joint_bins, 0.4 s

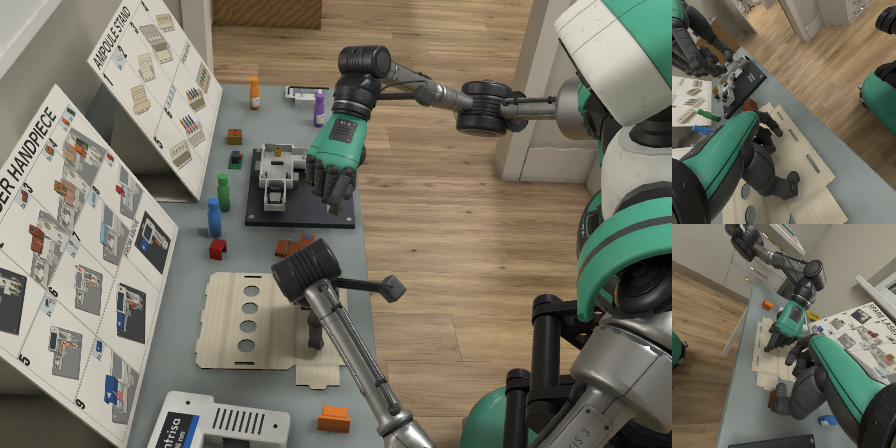R joints 77 31 -44 104 88 -82 -28, 516 -6 111, -1 13 -99, 4 99 13, 17, tips 17 25 107, 17 70 107, 6 44 74, -10 40 66, -22 39 60. L joints 54 48 -31 113 84 -83 -39, 495 144 11, 1 2 -100, -13 99 2, 40, tips 15 -9 117, 15 -85 118, 6 -44 74, -10 -40 66, -22 -39 60. Torso joints 91. Base. Camera 346 774 723, 17 -76 -63, -96 -27 6

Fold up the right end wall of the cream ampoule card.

127 125 126 125 127 129 124 45 128 128 128 128 128 128 128 128 128 128 128 128 128 128 128 133 128 130 130 131 123 132 98 128 125 128 127 133 128 128 128 128 129 128 127 128 128 128 128 128 128 128
